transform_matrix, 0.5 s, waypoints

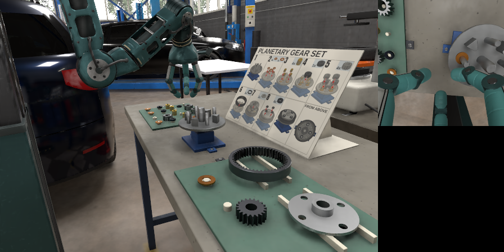R 381 39 140, 0 -1 -100, -55 -84 0, 34, tips 0 -25 152, 22 13 152, -22 13 152. Base. Camera -18 -715 318, 45 83 -32, 87 -49 -5
matrix: 0.836 -0.549 0.004 0.381 -0.549 -0.836 -0.006 0.039 0.007 0.002 -1.000 0.140; gripper: 0.034; thumb: 0.000 -0.025 0.152; index: 0.022 0.013 0.152; middle: -0.022 0.013 0.152
base: 0.000 0.000 0.000

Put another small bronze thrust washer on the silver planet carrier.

matrix: 0.856 -0.517 -0.001 0.346 -0.517 -0.856 0.001 0.154 -0.002 0.000 -1.000 0.113
